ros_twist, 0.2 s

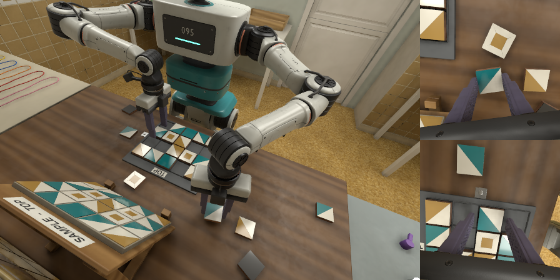R 353 -10 36, 1 0 -100, -100 1 -1, 62. L 550 313 32, 0 0 -100, -24 97 0, 47. Base. Camera 792 361 555, -66 -24 -71, -42 90 9

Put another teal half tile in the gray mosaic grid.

right_twist: {linear: {x: 0.016, y: -0.036, z: 0.060}, angular: {x: 0.00, y: 0.00, z: 0.04}}
right_gripper: {position: 0.062}
left_twist: {linear: {x: -0.035, y: -0.066, z: 0.086}, angular: {x: 0.00, y: 0.00, z: -0.12}}
left_gripper: {position: 0.037}
cmd_vel: {linear: {x: 0.000, y: 0.000}, angular: {z: 0.00}}
